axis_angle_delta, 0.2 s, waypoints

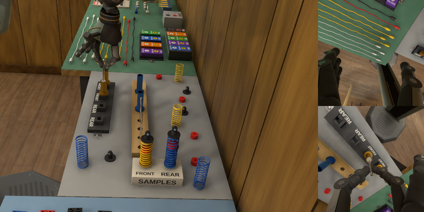R 379 -111 962, -10 6 -99, -60 79 11, 1, tips 0 -11 145, 23 92 138, 0 8 146, -23 92 138. L 445 276 1079, 0 0 -100, 0 -100 0, 126, tips 0 76 145, 23 -74 147, 0 -74 147, -23 -74 147. Base. Camera 153 -1054 1451, 35 76 -55, 93 -37 8

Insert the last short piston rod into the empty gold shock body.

right position: 0.0 0.0 -0.8; gripper: 0.0; thumb: 0.0 0.2 -0.1; index: 0.0 0.0 0.0; middle: 0.0 -0.4 -0.2; ring: 0.0 0.0 0.0
left position: 0.0 0.0 0.0; rotation: 0.18 -0.98 -0.01 0.1
base: 0.0 0.0 0.0
